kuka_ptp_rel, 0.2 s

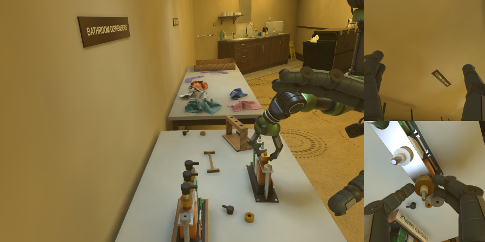R joints -30 -8 113 -33 -83 -125, 424 -88 164, -1 0 -100, -89 46 1, 29, tips 0 -24 144, 12 21 146, -12 22 145. L joints 35 3 141 -11 -87 -46, 511 495 521, 96 28 -8, -25 64 -73, 126, tips 0 75 145, 12 -74 147, -12 -74 147. Torso joints 788. Base. Camera 626 767 653, 11 -92 -37, -99 -10 -7

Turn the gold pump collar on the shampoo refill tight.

R: PTP_REL {A1 3.71, A2 -2.07, A3 1.91, A4 13.08, A5 8.54, A6 -21.92}
R: GRIP(28.0)
